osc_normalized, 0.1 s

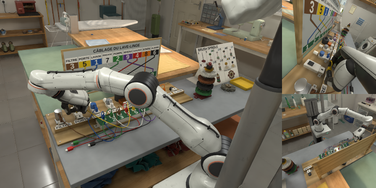R 682 303 87, 22 -4 -97, -1 -100 4, 0, tips 22 52 154, 26 79 157, 9 64 89, -14 61 80, -32 60 73. Base. Camera -200 540 727, 70 -50 -51, -55 -83 6

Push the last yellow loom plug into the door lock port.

[-0.001, 0.002, -0.003, 0.010, -0.004, -0.003, 0.99, 0.000, 0.000, 0.000, 0.000, 0.000, 0.000, 0.000, 0.000, 0.000, 0.000, 0.000, 0.000, 0.000, 0.000, 0.000, 0.000, 0.000, 0.000]
